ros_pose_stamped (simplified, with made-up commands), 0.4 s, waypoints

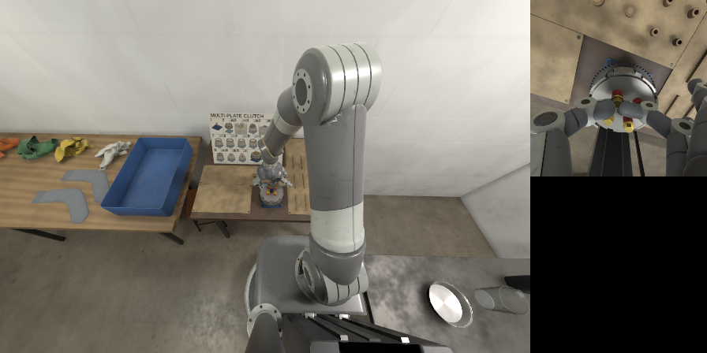R 458 151 111, 0 0 -100, 30 -95 0, 4, tips 0 -16 159, 30 101 173, 0 11 161, -30 106 172. Camera 10 159 874, 55 1 -84, 3 -100 0
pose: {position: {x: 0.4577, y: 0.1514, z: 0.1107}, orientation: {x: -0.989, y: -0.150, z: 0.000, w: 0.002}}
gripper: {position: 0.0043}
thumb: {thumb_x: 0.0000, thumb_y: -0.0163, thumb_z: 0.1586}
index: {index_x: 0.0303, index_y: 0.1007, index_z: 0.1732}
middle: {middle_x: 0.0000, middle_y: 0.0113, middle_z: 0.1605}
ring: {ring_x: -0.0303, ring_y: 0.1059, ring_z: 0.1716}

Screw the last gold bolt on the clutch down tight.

pose: {position: {x: 0.4560, y: 0.1511, z: 0.1106}, orientation: {x: -0.959, y: 0.283, z: 0.001, w: 0.001}}
gripper: {position: 0.0000}
thumb: {thumb_x: 0.0000, thumb_y: -0.0117, thumb_z: 0.1565}
index: {index_x: 0.0303, index_y: 0.1008, index_z: 0.1732}
middle: {middle_x: 0.0000, middle_y: 0.0059, middle_z: 0.1576}
ring: {ring_x: -0.0303, ring_y: 0.1115, ring_z: 0.1674}
